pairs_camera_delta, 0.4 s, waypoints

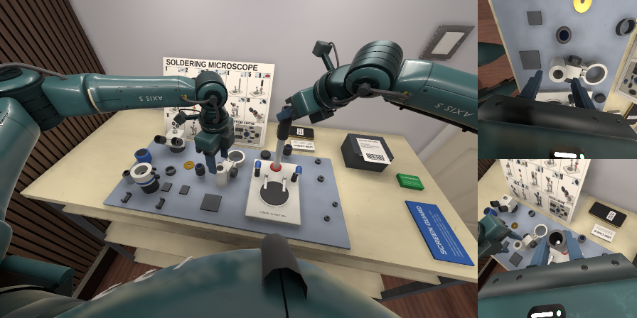R 125 -116 466, -36 8 93, 85 -38 36, 31. L -57 7 517, 0 70 72, 43 -65 63, 56. Base. Head 10 46. Camera 1342, 0 -70 -72

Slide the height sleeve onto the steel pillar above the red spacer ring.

R: position x=+0 y=+7 z=+6 grip=-31 | L: position x=+0 y=+0 z=+0 rotation rx=+0.0 ry=+0.1 rz=+0.1 | base forward=+0 left=+0 turn_left=+0.0 | head pan=-0.1 tilt=+0.0
